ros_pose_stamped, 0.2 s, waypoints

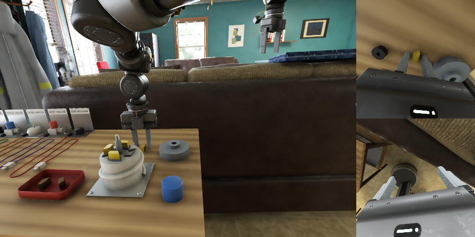R 487 -335 316, 0 0 -100, 0 -100 0, 110. L 620 254 24, 0 0 -100, -61 -79 0, 32. Camera 105 500 311, 74 -59 -33, -64 -77 -5
right_pose: {position: {x: 0.4871, y: -0.3345, z: 0.3157}, orientation: {x: 1.000, y: 0.000, z: -0.001, w: 0.000}}
right_gripper: {position: 0.1100}
left_pose: {position: {x: 0.6196, y: 0.2536, z: 0.0237}, orientation: {x: 0.947, y: -0.322, z: 0.000, w: 0.000}}
left_gripper: {position: 0.0317}

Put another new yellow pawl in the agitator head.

right_pose: {position: {x: 0.4869, y: -0.3346, z: 0.3157}, orientation: {x: 1.000, y: 0.000, z: -0.001, w: 0.000}}
left_pose: {position: {x: 0.6198, y: 0.2536, z: 0.0236}, orientation: {x: 0.947, y: -0.322, z: 0.001, w: 0.000}}
left_gripper: {position: 0.0000}
